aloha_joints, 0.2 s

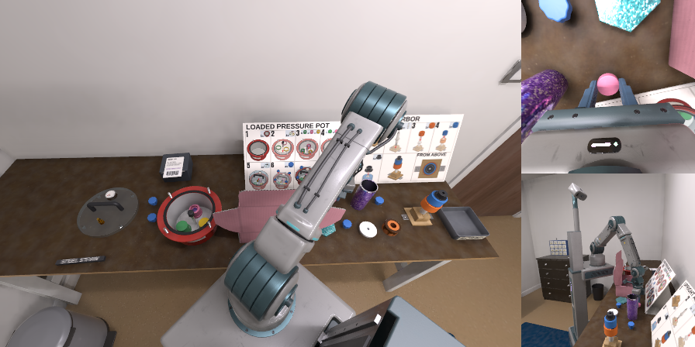R joints 89 54 7 103 -10 23 -20, 131 -502 29, 1 -1 -100, 82 58 1, 39. Torso joints 592. Base. Head -47 50. Camera -7 93 821, 43 -47 -77, -73 -68 1
[1.547, 0.939, 0.116, 1.796, -0.181, 0.401, -0.357, 0.35, 0.592, 0.000, 0.000, 0.000, -0.819, 0.873]

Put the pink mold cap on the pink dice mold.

[1.532, 0.836, 0.121, 1.888, -0.173, 0.347, -0.343, 0.26, 0.592, 0.000, 0.000, 0.000, -0.820, 0.873]
